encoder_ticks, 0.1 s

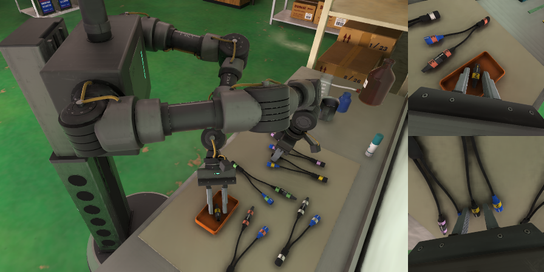R joints 95 0 -117 59 -67 33 6, 581 -54 17, -21 14 -97, -57 -82 0, 31. L joints 87 -15 -113 96 -25 -19 -78, 351 -270 22, 2 -70 -71, -100 -3 0, 30. Torso joints 681. Base. Camera 288 -712 721, 4 74 -67, 100 -5 0
3129,2051,712,2715,1283,2424,2113,31,3037,1879,767,3145,1765,1827,1166,30,681,0,0,2048

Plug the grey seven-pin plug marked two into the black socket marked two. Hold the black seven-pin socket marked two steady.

3129,2052,712,2715,1283,2423,2113,31,3036,1879,767,3146,1765,1826,1166,30,681,0,0,2048
